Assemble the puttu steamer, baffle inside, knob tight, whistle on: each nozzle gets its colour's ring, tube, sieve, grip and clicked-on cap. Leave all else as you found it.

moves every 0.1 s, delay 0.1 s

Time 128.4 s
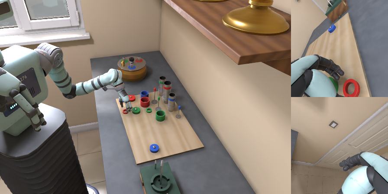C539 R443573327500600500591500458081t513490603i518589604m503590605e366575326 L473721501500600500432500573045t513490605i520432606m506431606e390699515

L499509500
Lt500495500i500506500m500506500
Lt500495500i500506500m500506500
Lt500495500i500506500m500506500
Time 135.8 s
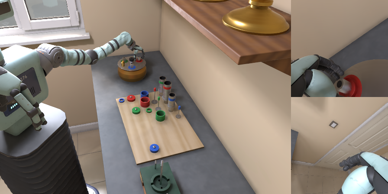C539 R444573327500600500591500458081t513490603i518589604m503590605e366575326 L491696613501600499418500442045t513490605i520432606m505432606e419661550

L510476476500505500500
L516480464500507500500t500502500i500498500m500498500
L519484458500509500500t500506500i500493500m500493500
L521487456499510500500
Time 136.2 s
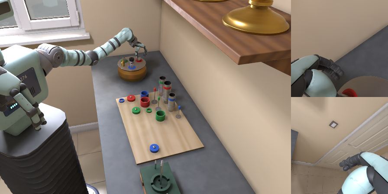C539 R443573327500600500591500458081t513490603i518589604m503590605e366575325 L496687603501600500415500448046t513490605i520432606m505432606e420663549

L521489455499509500500
L521490454500509500500
L521492454500510500500
L521492455499510500500
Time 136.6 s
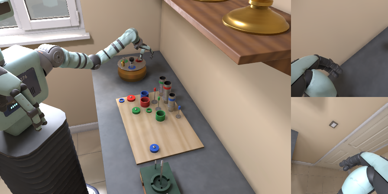C539 R444573327500600500591500458081t513490603i518589604m503590605e366575326 L506682584500600500408500460058t513496605i520425606m505425606e425667544

L521493455499509500500
L522494454499509500500
L522494454500510499500
L521494455500510499500e518502481
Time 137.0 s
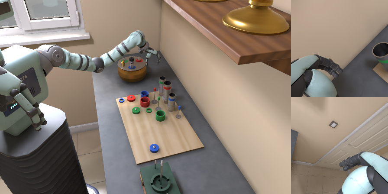C539 R444573327500600500591500458081t513490603i518589604m503590605e366575326 L516680564499600500404499474058t513496605i520425606m505425606e431668538

L520495455499509500500
L521496455499509500500
L521498456500509499500
L519498458500509499500
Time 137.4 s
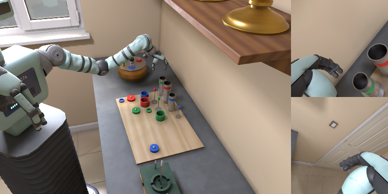C539 R444573327500600500591500458081t513490603i518589604m503590605e366575326 L526679544500600500401500488058t513496605i520425606m505425606e439668529

L517499462500508500500
L514501469500507500500
L509503478499505499500
L505503487499503499500
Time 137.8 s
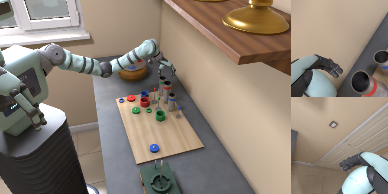C539 R444573327500600500591500458081t513490603i518589604m503590605e366575326 L534679527500600501400500500058t513496605i520425606m505425606e445666522

L501501494
hold
L498499500
hold
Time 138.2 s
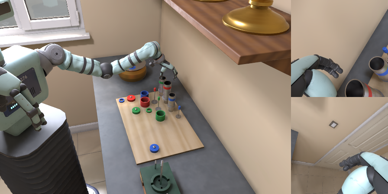C539 R443573327500600500591500458081t513490603i518589604m503590605e365575325 L536681523500600500400500503058t513496605i520425606m505425606e446667521

hold
hold
L499504500
L499511500
L499519500
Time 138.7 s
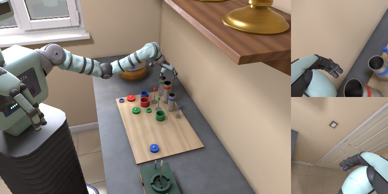C539 R444573327500600500591500458081t513490603i518589604m503590605e365575326 L536683523500600500400500503058t513496605i520425606m505425606e446667521

L498524500t500498500i500502500m500503500
L498521500t500496500i500504500m500505500
L498515500
L499506500t500496500i500504500m500505500
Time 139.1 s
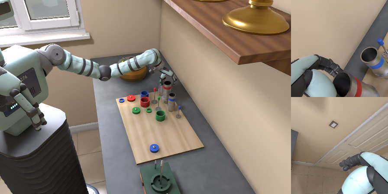C539 R444573327500600500591500458081t513490603i518589604m503590605e365575326 L536693524500600500400500503053t513494605i520428606m505429606e443671521

L499500500t500496500i500504500m500505500
Li500505500m500505500
Lt500496500i500505500m500506500
Lt500501500i500505500m500501500
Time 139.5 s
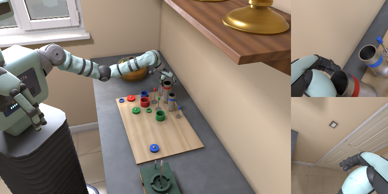C539 R444573327500600500591500458081t513490603i518589604m503590605e365575326 L536694524500600500400500503045t513490605i520433606m505433606e443671520

Li500502500
Lt500493500i500502500m500504499
Lt501485498i499505499m500507498
L498497500t501480497i499508499m500510498
L498492500t501482497m500509497
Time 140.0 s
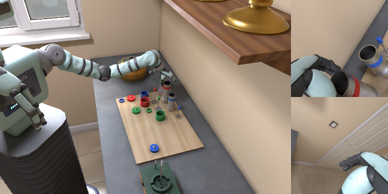C539 R444573327500600500591500458081t513490603i518589604m503590605e365575326 L536694524500600500400500503043t513490605i520435606m505435606e443671520

L499484500t501481497i499510498m500511497
L499470499
L498457499
L498450500
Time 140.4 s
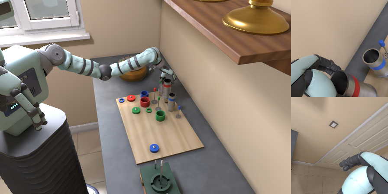C539 R444573327500600500591500458081t513490603i518589604m503590605e365575326 L536688524500600500400500503041t513489605i520435605m506435605e444669521

L498447501
L495446505
L492449512500499500500
L487456522500497500500
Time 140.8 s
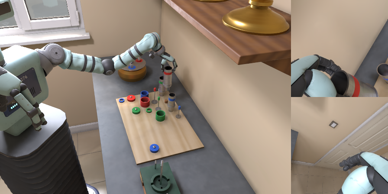C539 R444573327500600500591500458081t513490603i518589604m503590605e365575325 L535666525500600500400500503041t513489605i520435605m506435605e450660522

L482463531500497500500e502483510
L479471539500497500500
L477478542501496500500
L476485544501495501500
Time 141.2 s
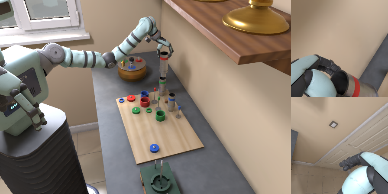C539 R444573327500600500591500458081t513490603i518589604m503590605e365575325 L529650538501600499400501499041t513489605i520435605m506435605e450652527

L476489544500495501500
L475493544500496500500
L475496545501496500500
L475498545501495500500
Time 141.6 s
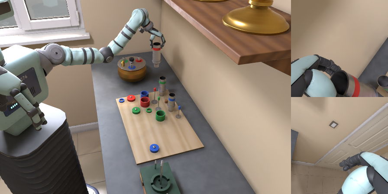C539 R444573327500600500591500458081t513490603i518589604m503590605e365575325 L519646558500600499400500492041t513489605i520435605m506435605e445649536

L475500545500495500500
L475503545500496500500
L475504545501495500500
L475506545501495500500
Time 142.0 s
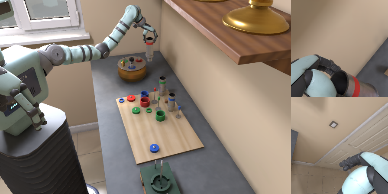C539 R444573327500600500591500458081t513490603i518589604m503590605e365575325 L508648579501600499401500485041t513489605i520435605m506435605e438647544

L476507544501496500500
L477508542501496501500
L478510540501495501500
L480511535501496500500
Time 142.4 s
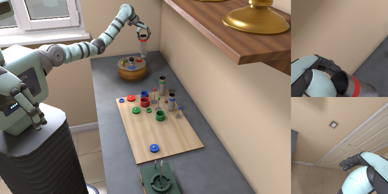C539 R444573327500600500591500458081t513490603i518589604m503590605e366575325 L498652599500600499402500479041t513489605i520435605m506435605e432643550

L483511529501497500500t500481497
L488509520
L492507512501498500500
L496503505
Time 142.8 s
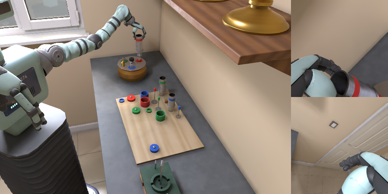C539 R443573327500600500591500458081t513490603i518589604m503590605e366575325 L492657612500600499403500475041t513489605i520435605m506435605e427638554

hold
hold
L498497499501500500500
hold
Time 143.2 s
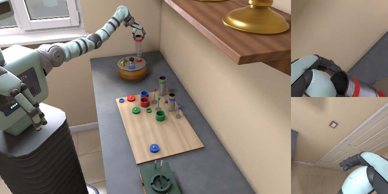C539 R444573327500600500591500458081t513490603i518589604m503590605e366575325 L491659613500600500404500473041t513489605i520436605m506435605e427638554

L498499498
L499501498500500501500
L499502498
L498503498
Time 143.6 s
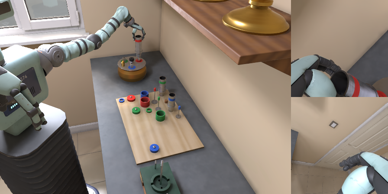C539 R444573327500600500591500458081t513490603i518589604m503590605e366575325 L491660613499600500404499473041t513489605i520436605m506435605e427638554

L498504499
L498503499
L498504499
L498505499
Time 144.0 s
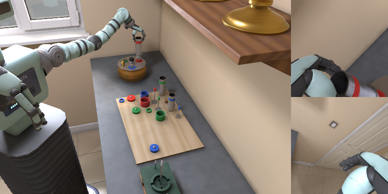C539 R444573327500600500591500458081t513490603i518589604m503590605e366575325 L491662613499600500404499473041t513489605i520436605m506435605e427640554

L498505499
L499504499
L499502499
hold
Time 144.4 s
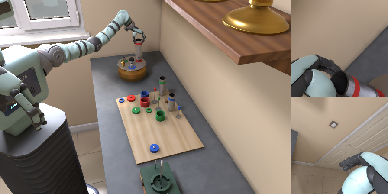C539 R444573327500600500591500458081t513490603i518589604m503590605e366575325 L491666613499600500404499473041t513489605i520436605m506435605e426642554

hold
hold
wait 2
L497497498
hold
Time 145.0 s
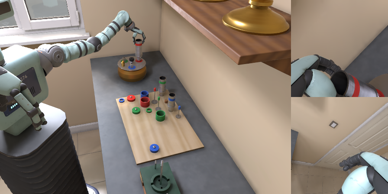C539 R444573327500600500591500458081t513490603i518589604m503590605e366575325 L491666613499600500404499473041t513489605i520436605m506435605e426642554

hold
L498497499
hold
Lt501486498i500507499m499508498
Lt500495500i500502500m500503500
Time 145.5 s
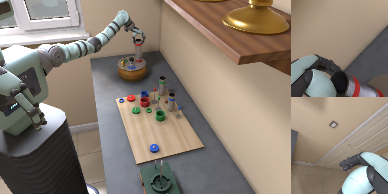C539 R444573327500600500591500458081t513490603i518589604m503590605e366575325 L491666613499600500404499473041t513489605i520436605m506435605e426643554

Lt500501500i500499500m500499500
Lt500501500i500498500
Lt500501500i500498500m500498500
L498498499t500502500i500498500m500498500
Lt500505500i500494500m500493500
Lt500505500i500493500m500492500
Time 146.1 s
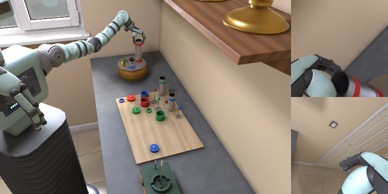C539 R444573327500600500591500458081t513490603i518589604m503590605e366575325 L491666613499600500404499473046t513492605i520433605m505433606e426643554

hold
Lt500501500m500498500
L498497499
L498491499
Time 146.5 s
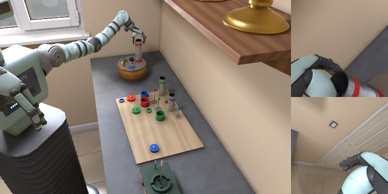C539 R444573327500600500591500458081t513490603i518589604m503590605e366575325 L491666613499600500404499473058t513496605i520426605m506425606e426643554

L499485498
L501484492
L503486483
L507495469500501500500
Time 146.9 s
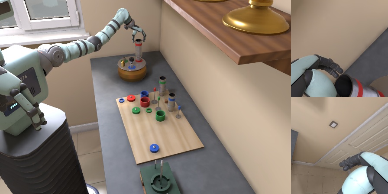C539 R443573327500600500591500458081t513490603i518589604m503590605e366575325 L491662612499600500404499473058t513496605i520426605m506426606e427642554

L511504457500502500500t500499500i500503500m500503500
L513509452t500494500i500508500m500508500
L513511450499501500500t500490500i500512500m500512500e508534477
L513513449499502500500t500490500i500512500m500512500
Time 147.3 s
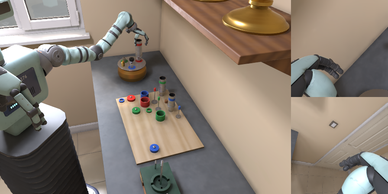C539 R444573327500600500591500458081t513490603i518589604m503590605e366575325 L496663595499600501403499475053t513495605i520429605m505429606e429656548

L513514448t500490500i500505500m500506500
L513515449499502500500t500490500i500505500m500506500
L513515450t500498499m500504499
L513515450499502499500t500493498i499508499m500508498
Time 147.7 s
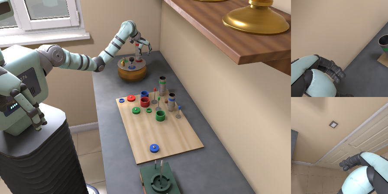C539 R444573327500600500591500458081t513490603i518589604m503590605e366575325 L502669573499600501403499477030t513483605i520439605m505440606e431668537

L513516450499502499500t500498500i500501500m500501500
L513517451499502500500t500492499i499502499m500503499
L513517451t500501500i500498500m500498500
L513517452499501500500t500501500
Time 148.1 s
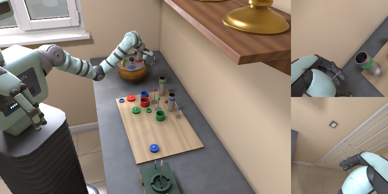C539 R444573327500600500591500458081t513490603i518589604m503590605e366575325 L509677551500600501402500479021t513478604i520444605m505444605e432677527

L512518454499502499500m500498501
L510517460
L508515467
L505512477
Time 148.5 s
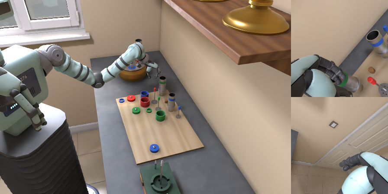C539 R444573327500600500591500458081t513490603i518589604m503590605e366575325 L515686531500600500402500481023t513478604i520443605m505443605e432683518

L503510487500501500500
L501505495
hold
hold
